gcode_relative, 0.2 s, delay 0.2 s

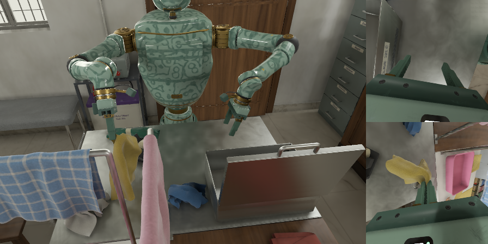R 683 -205 255, 48 9 -87, 85 17 49, 3. L 488 221 123, 9 -32 -94, -99 -8 -6, 80. Base. Camera 1322 26 769, -81 0 -59, 2 100 -3

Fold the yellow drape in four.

T1 G91 G1 X-8.3 Y15.1 Z33.2 A0.5 B-4.1 C-1.8 S4.4
T2 G91 G1 X-3.3 Y0.7 Z11.6 A-4.9 B-0.7 C2.7 S79.8
